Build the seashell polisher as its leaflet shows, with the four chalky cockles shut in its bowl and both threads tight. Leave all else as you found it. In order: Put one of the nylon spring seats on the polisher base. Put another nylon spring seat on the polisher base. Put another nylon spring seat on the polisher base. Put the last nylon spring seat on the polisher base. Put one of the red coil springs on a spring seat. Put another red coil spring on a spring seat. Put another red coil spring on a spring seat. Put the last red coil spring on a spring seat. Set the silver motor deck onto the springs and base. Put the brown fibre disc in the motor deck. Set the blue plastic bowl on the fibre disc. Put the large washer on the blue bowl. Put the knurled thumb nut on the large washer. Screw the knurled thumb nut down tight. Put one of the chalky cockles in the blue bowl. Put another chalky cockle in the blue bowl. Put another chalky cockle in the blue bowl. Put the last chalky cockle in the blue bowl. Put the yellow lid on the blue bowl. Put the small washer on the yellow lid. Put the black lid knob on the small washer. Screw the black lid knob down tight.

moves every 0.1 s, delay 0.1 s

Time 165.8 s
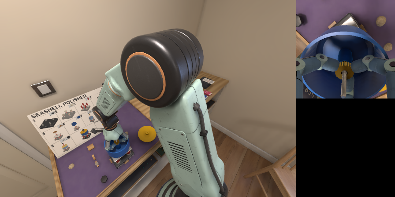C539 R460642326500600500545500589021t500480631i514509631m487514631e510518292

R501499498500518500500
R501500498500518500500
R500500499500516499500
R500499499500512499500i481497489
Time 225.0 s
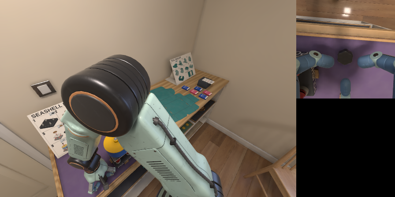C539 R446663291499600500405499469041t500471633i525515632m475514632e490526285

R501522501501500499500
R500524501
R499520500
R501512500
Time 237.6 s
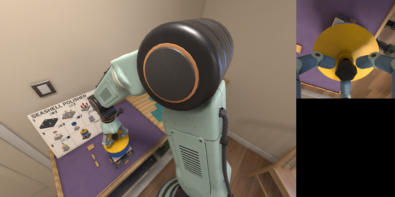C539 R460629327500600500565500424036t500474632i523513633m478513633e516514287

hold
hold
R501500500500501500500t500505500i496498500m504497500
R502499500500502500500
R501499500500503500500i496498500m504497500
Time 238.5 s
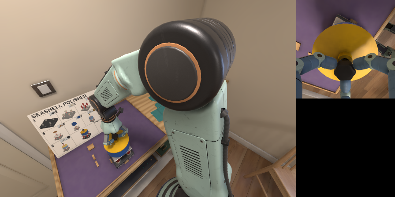C539 R460629327500600500566500425029t500476633i519511633m480511633e517514287

R500500500500544499500t500504498i495497497m507496496
R500500501500553499500t500504499
R500500501500555500500t500504498i494497497m507495496
R501499501500556500500t500505498i493497496m508494495
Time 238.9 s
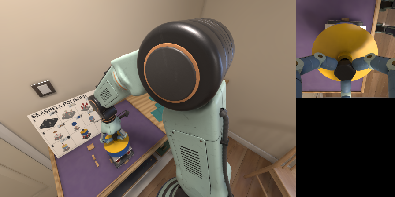C539 R460629327500600500516500401027t500478631i518510631m482511632e517514287

R501500501500556499500
R500500500500555499500
R500500500500555500500i492496496
R501500501500554500500
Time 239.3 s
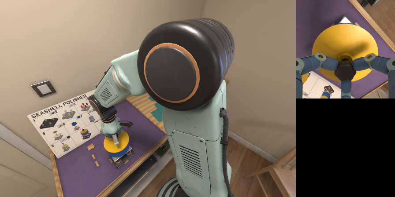C539 R460629327500600500436500423026t500478632i518510631m482511632e517514287

R501500501500555499500m508493495
R500500500500556499500
R500500500500556500500
R501500500500555500500
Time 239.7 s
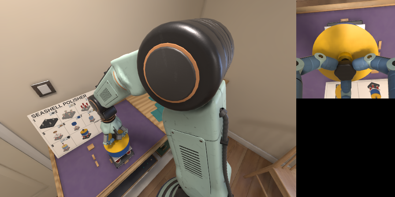C539 R460629327500600500401500485026t500478632i518510632m482511632e517514287

R501500500500555500500
R501500500500555500500
R501500500500555500500
R501500500500555500500
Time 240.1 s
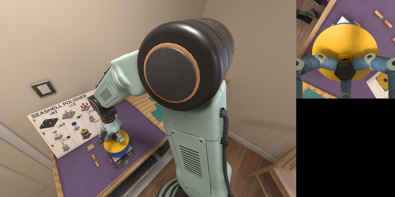C539 R460629327500600500429500571026t500478632i518510632m482511632e517514287

R501500500500555499500
R501500500500555499500
R501500500500555500500
R501500500500554500500
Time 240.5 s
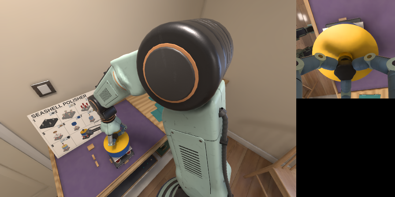C539 R460629327500600500505500600026t500478632i518510632m482511632e517514287

R501500500500555500500
R501500499500555500500
R501500499500556500500t500505497i492498496m507494496
R500500500500554499500
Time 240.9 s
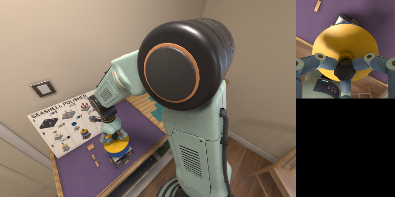C539 R460629327499600500578501563026t500478632i518509632m482511632e517514287

R500500500500556499500
R500500500500555499500
R500500500500551500500
R500500500500531500500
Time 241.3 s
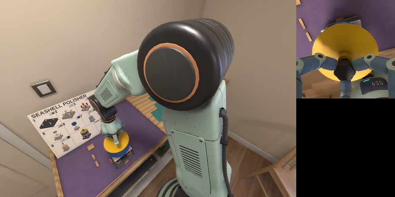C539 R460629327500600499599500485026t500478631i517510631m482510632e517514287

R500500500500511500500
Rt500503498i496499498m505496496
hold
R500500500500499500500t500502499i497499499m504497498
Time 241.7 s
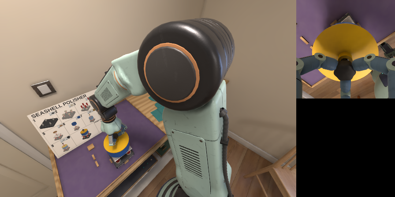C539 R460629327499600499591500458026t500478631i517510631m481510632e517514287

R500500500500498500500t500501500i499499500m502499500
R500500500500493500500t500499500i501500500m499500500
R500500500500474500500t500497500i503501500m498501500
R500500500500455500500t500497500i503502500m497502500
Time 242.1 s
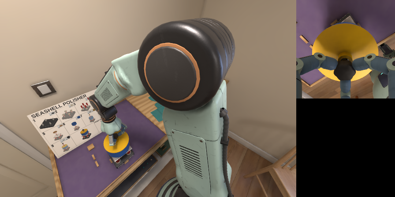C539 R460629327499600499592500460027t500477632i518510632m481511633e517514287

R500500500500446500500m498502500
R500500500500444501500i502501500
R500500500500445501500i502501500m499501500
R500500500500445501500
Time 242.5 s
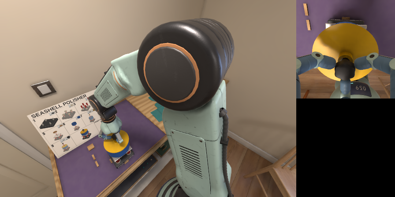C539 R460629327500600499593500536034t500474632i521512632m478512633e517514287

R500500500500444500500t500500501
R500500500500444500500
R500500500500446501500
R500500500500445501500
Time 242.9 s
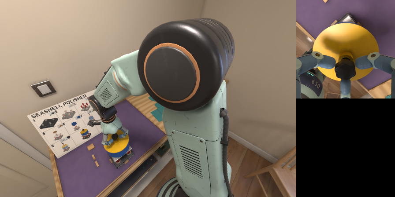C539 R460629327500600500545500589036t500474632i522513632m477513633e517514287

R500500500500446500500
R500500500500445500500
R500500500499445500500
R500500500500444500500
